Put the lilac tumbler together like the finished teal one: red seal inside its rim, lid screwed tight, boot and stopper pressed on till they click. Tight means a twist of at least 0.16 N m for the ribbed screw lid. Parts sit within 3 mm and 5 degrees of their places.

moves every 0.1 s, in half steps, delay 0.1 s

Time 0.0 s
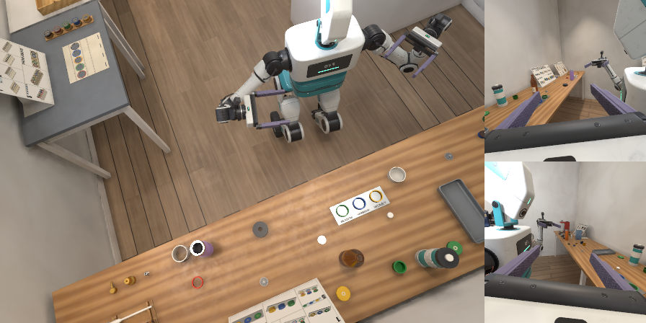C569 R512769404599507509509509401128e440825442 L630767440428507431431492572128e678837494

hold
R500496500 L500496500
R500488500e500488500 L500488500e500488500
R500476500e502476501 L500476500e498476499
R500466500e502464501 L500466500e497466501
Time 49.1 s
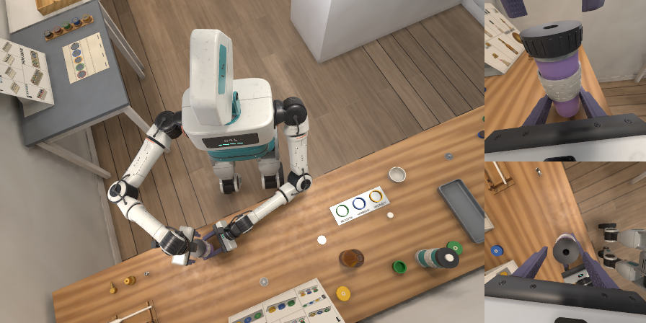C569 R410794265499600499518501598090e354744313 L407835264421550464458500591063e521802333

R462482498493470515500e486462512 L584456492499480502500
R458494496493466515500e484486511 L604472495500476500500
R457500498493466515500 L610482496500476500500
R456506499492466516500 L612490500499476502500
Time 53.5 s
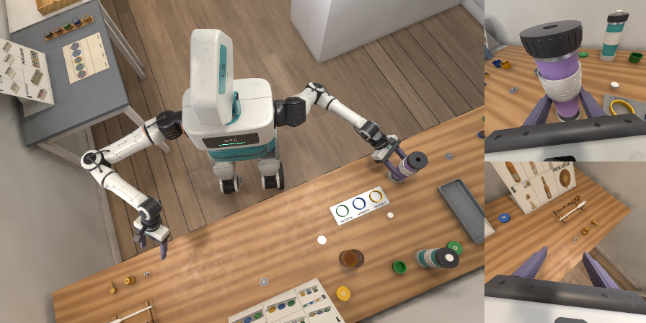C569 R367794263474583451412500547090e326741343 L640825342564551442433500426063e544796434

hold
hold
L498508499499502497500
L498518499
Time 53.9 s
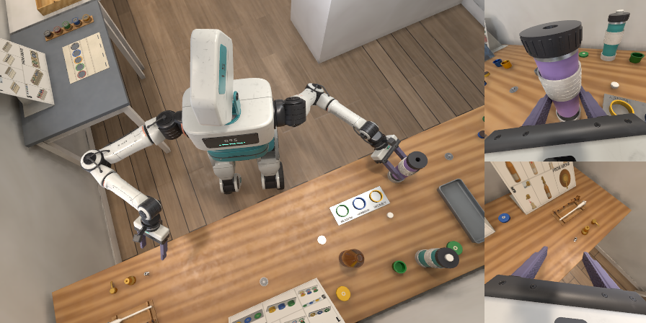C569 R367794263474583451412500547090e326741343 L640825342564551443434499425063e543797433

L499522502
L499520502
L498518499e497504498
L500518500e497504498
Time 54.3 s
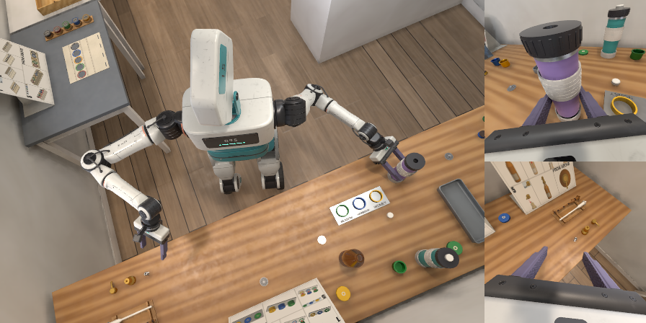C569 R368794263474583451412500547090e326741343 L640830342564550442433500426063e542798433

L500520500e498504496
L498520499e496504495
L499520502e495506497
L499516502e497504498
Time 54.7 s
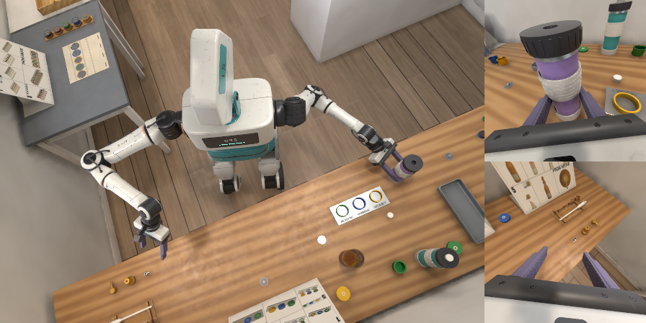C569 R368794263474583451412500547090e326741343 L640834342564550442433500426063e541799432

L499514502e498502499
Le498502499
L499506502
L499502502
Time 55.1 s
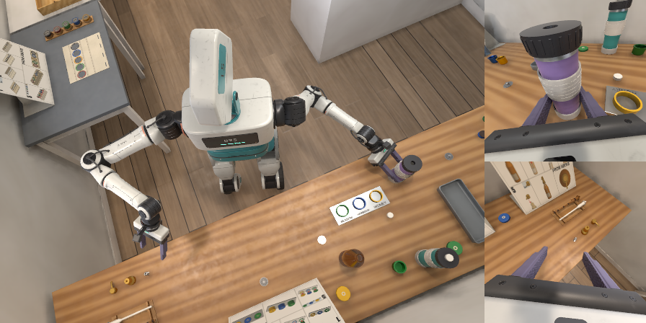C569 R367794263474583451412500547090e326741343 L640835342564550442433500426063e541799432

L499500502500498500500
hold
hold
L500498500
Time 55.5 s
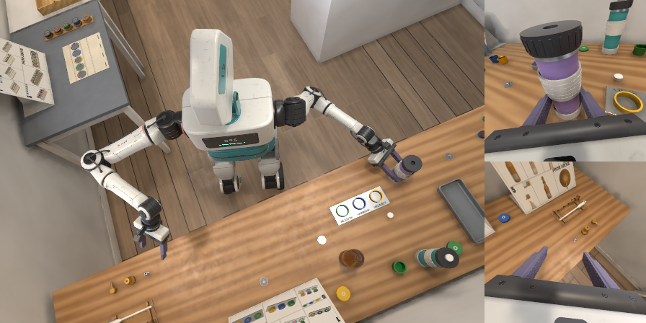C569 R367794263474583451412500547090e326741343 L640835342565550442433500425063e540800431

hold
hold
hold
L500500500500500500533
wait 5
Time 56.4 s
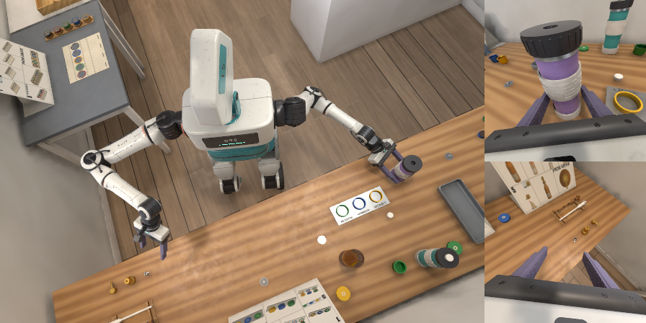C569 R367794263474583451412500547090e326741343 L640835342565550442433500425097e541800431

L499500502
L487492511504500505500
L471482525508500510500
L454470542514500515500
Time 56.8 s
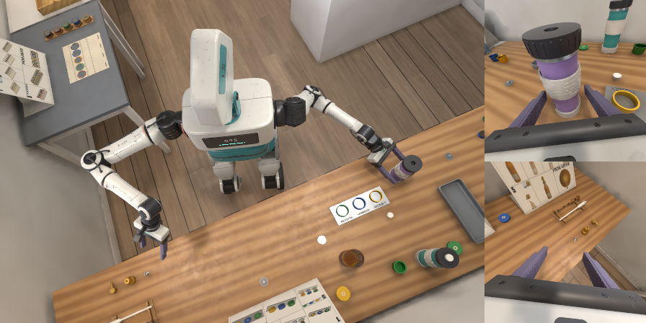C569 R367794263474583451412500547090e326741343 L638834343564552443433500425096e540800432

L437458551518502520462e484466542
L420460529515502518500e475482527
L406472493511504513500
R500500500 L412486456510504511500
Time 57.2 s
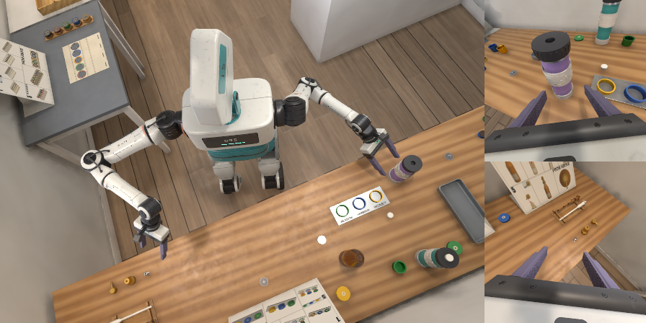C569 R367794263474583451412500547090e326741343 L620825350555566450432500426096e535794440

L424496429508504510500
L453498407507504509500
L486498396508504510500
L511500392508504510500
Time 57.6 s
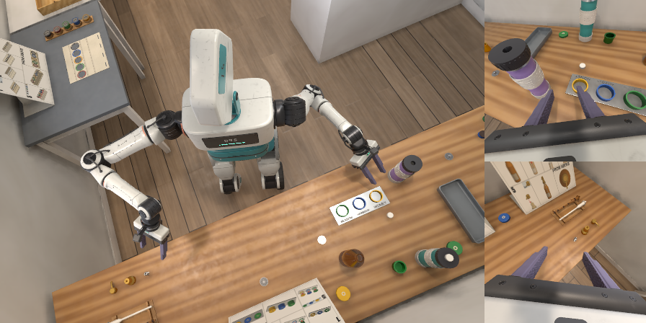C569 R367794263474583451412500547090e326741343 L609824335550572452431500428058e540799433

L526500394508504510500
L536502398507506509500
L543504402507506509500
L544512407508504507500
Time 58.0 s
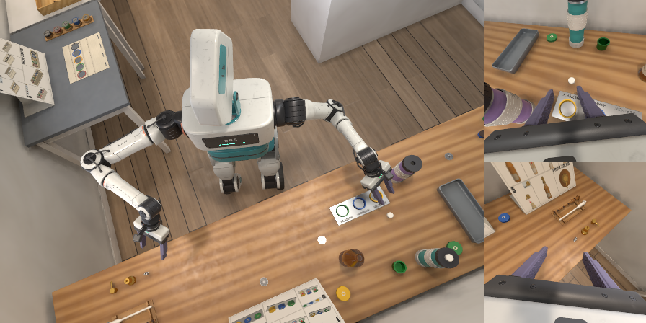C569 R367794263474583451412500547090e326741343 L615825312544578455428500430058e562800411

L543522416506504506500
L529534448504502505500
L511540478501502503500
L500530496
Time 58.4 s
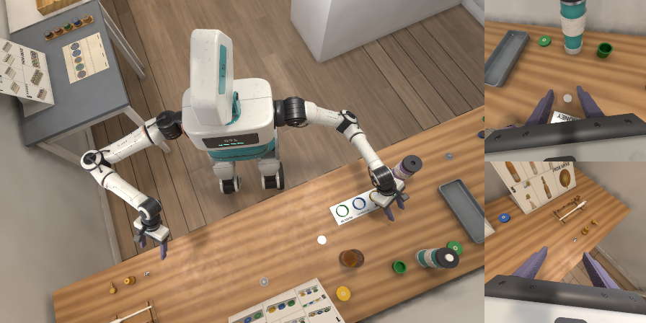C569 R367794263474583451412500547090e326741343 L623830297540582459427501431058e573795394

hold
hold
L498500499
L498502499
L500510500
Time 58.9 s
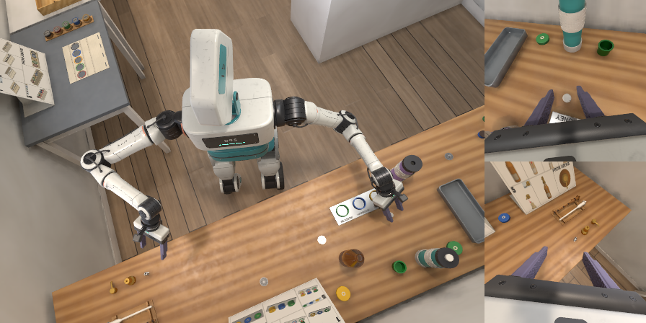C569 R367794263474583451412500547090e326741343 L623833297540582458427500432058e572796394

L500522500
L499532502
L499538502499500502492
L499536502
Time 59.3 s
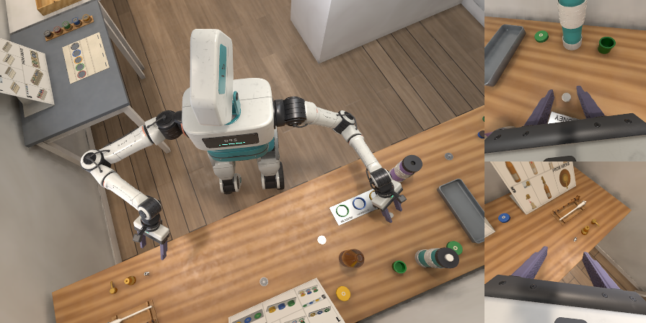C569 R367794263474583451412500547090e326741343 L623837297540582458427500432058e571797395

L500528500
L498514499
L498504499
hold
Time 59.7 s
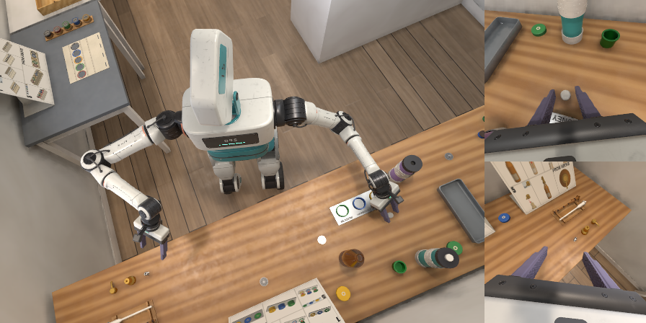C569 R367794263474583451412500547090e326741343 L622843297539582458427500432050e570799395

L500500500500500500460
L500500500500500500460
L500502500500500500471
hold
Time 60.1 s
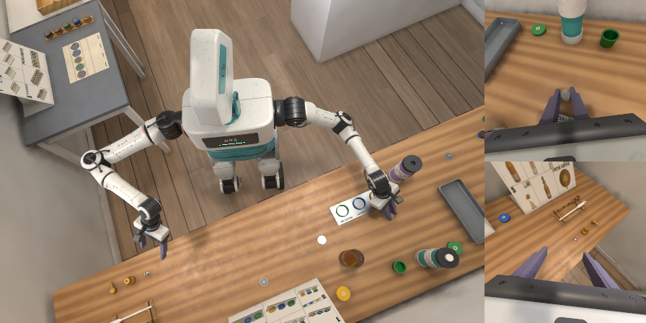C569 R367794263474583451412500547090e326741343 L622843297539582457427499432024e569799395

hold
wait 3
L502480501
L502458504
L504434516500498500500
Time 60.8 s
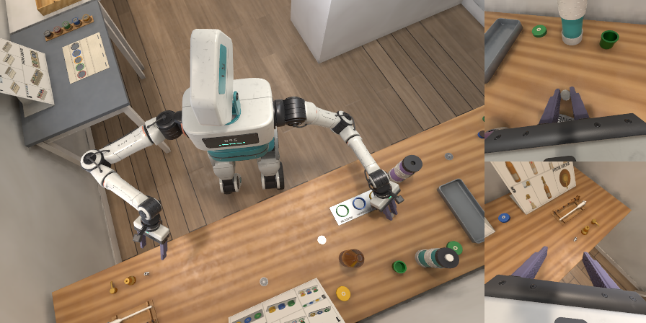C569 R367794263474583451412500547090e326741343 L623839297539582457427499432024e571797395

L505422534500494500500
L507416546500492500500
L511416556500492500500
L510416557502492501500
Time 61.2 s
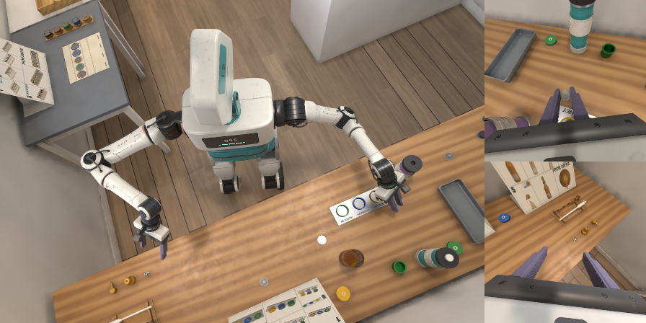C569 R367794263474583451412500547090e326741343 L624824305541581459430499429024e572795399

L509414555502492501500
L509412552500490500500
L508410549500490500500
L509414555502490501500
